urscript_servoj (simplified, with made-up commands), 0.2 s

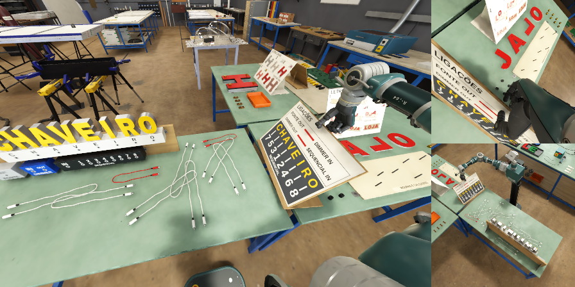R joints 123 75 -124 72 -88 91 -94, 488 -530 277, 1 52 -85, -2 -85 -52, 12, tips 17 28 106, 18 65 108, 6 44 71, -10 41 62, -22 40 57. Torso joints 764. Base. Head -11 46. Camera 132 -23 666, 68 -14 -72, -20 -98 0
servoj([2.1473, 1.3066, -2.1563, 1.2631, -1.5306, 1.5839, -1.6413])
rq_move(224)
set_thumb([0.017, 0.028, 0.106])
set_index([0.018, 0.065, 0.108])
set_middle([0.006, 0.044, 0.071])
set_ring([-0.010, 0.041, 0.062])
set_little([-0.022, 0.040, 0.057])
set_torso([0.764])
set_base([0.000, 0.000, 0.0000])
set_head([-0.2001, 0.7989])

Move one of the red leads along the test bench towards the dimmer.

rq_move(227)
set_index([0.017, 0.065, 0.108])
set_middle([0.006, 0.043, 0.075])
set_ring([-0.010, 0.040, 0.066])
set_little([-0.021, 0.039, 0.060])
set_head([-0.1988, 0.7992])
